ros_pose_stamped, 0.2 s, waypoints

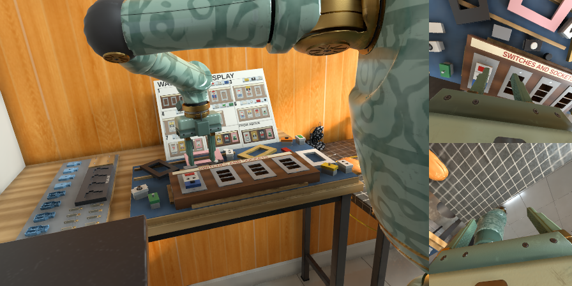R 466 -241 113, 0 0 -100, 0 -100 0, 110. L 286 497 96, 0 0 -100, 46 -89 0, 48. Base. Camera -437 347 408, 93 14 -34, 12 -99 -8
right_pose: {position: {x: 0.4656, y: -0.2415, z: 0.1131}, orientation: {x: 1.000, y: 0.001, z: 0.000, w: 0.001}}
right_gripper: {position: 0.1100}
left_pose: {position: {x: 0.2860, y: 0.4965, z: 0.0964}, orientation: {x: -0.972, y: -0.235, z: 0.000, w: 0.002}}
left_gripper: {position: 0.0477}
base: {forward: 0.0000, left: 0.0000, turn_left: 0.000}

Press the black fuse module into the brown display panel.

right_pose: {position: {x: 0.4654, y: -0.2423, z: 0.1125}, orientation: {x: 1.000, y: 0.001, z: 0.000, w: 0.001}}
left_pose: {position: {x: 0.3682, y: 0.4762, z: 0.0777}, orientation: {x: -0.960, y: -0.281, z: -0.001, w: 0.000}}
base: {forward: 0.0002, left: 0.0002, turn_left: 0.000}
